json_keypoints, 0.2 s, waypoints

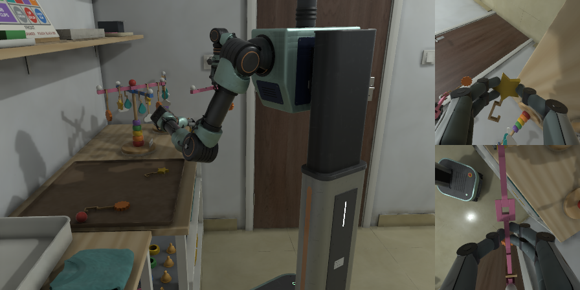R 667 -42 1121, 0 3 -100, 93 37 1, 2, tips 0 -10 145, 12 9 146, -12 9 146. L 574 173 934, 42 -74 -52, 30 66 -69, 24, tips 0 21 145, 12 -20 146, -12 -20 146. Base. Camera -784 830 1390, 81 -48 -33, -51 -86 -2
{"right": {"points": [667.6, -44.8, 1240.5, 657.2, -45.5, 1120.5, 677.5, -37.5, 1120.7], "thumb": [0.0, -10.2, 145.0], "index": [11.5, 8.5, 146.2], "middle": [-11.5, 8.8, 146.1]}, "left": {"points": [524.0, 261.9, 996.6, 580.8, 187.5, 918.3, 567.6, 158.3, 948.9], "thumb": [0.0, 21.5, 145.0], "index": [11.5, -19.8, 146.4], "middle": [-11.5, -19.9, 146.4]}, "base": [0.0, 0.0, 0.000]}

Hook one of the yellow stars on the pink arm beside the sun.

{"right": {"points": [667.6, -44.7, 1240.5, 658.1, -45.2, 1120.5, 676.7, -37.9, 1120.6], "thumb": [0.0, 13.0, 132.9], "index": [11.5, -12.3, 135.2], "middle": [-11.5, -11.0, 136.1]}, "left": {"points": [548.3, 213.3, 983.6, 611.7, 124.5, 931.4, 596.6, 107.6, 950.1], "thumb": [0.0, 15.0, 143.2], "index": [11.5, -15.5, 145.0], "middle": [-11.5, -15.5, 145.0]}, "base": [0.1, -0.1, 0.000]}
